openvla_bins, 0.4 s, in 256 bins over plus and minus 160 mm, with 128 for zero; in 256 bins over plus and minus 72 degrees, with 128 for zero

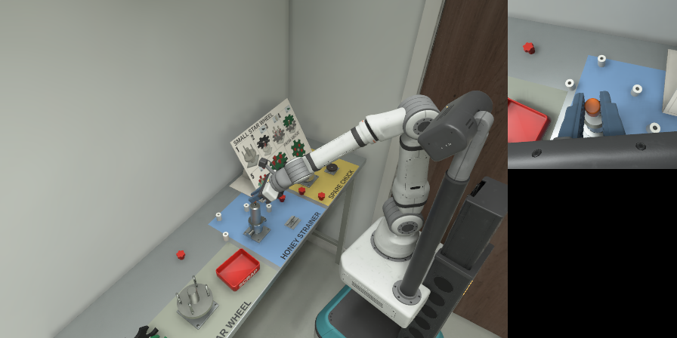R -1 101 1219, -63 43 65, 30 -63 71, 17. Base. Camera 1912, -6 -76 -65

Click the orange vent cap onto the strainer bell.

128 127 129 128 128 128 0 128 128 128
